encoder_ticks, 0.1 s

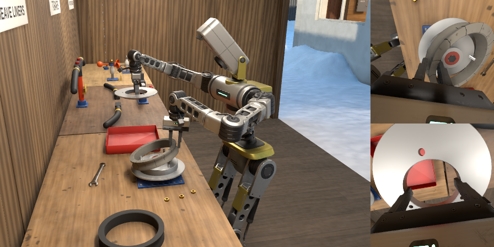R joints 99 81 -74 92 -88 114 28, 376 -480 249, 0 0 -100, -27 -96 0, 104. L joints 84 32 -76 109 -94 99 -42, 410 84 154, 6 -3 -100, 88 -47 7, 26. Torso joints 422. Base. Camera 1026 1362 753, -44 -84 -33, -89 46 0
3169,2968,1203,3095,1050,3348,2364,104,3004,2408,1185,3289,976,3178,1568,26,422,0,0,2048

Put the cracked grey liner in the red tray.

3172,2967,1206,3096,1051,3353,2366,110,3014,2415,1196,3303,979,3179,1574,0,422,0,0,2048
